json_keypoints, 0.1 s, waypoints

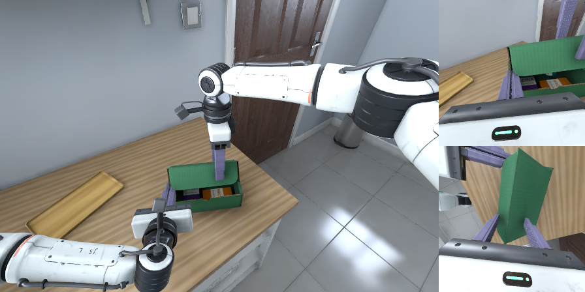R 543 -50 934, -6 0 -100, 100 3 -6, 71. L 520 95 881, 93 1 -36, 2 -100 1, 2. Base. Camera 153 -9 1360, 74 -9 -66, -12 -99 0
{"right": {"points": [550.3, -49.9, 1053.3, 497.8, -51.4, 936.2, 588.4, -48.7, 930.8]}, "left": {"points": [408.4, 93.4, 924.5, 520.6, 83.9, 881.5, 520.3, 105.8, 881.4]}, "base": [0.0, 0.0, 0.000]}

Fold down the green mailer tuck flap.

{"right": {"points": [557.2, -48.6, 1053.0, 493.2, -52.3, 940.1, 591.1, -47.1, 927.7]}, "left": {"points": [408.2, 94.3, 925.2, 520.0, 84.8, 881.5, 519.8, 105.4, 881.2]}}
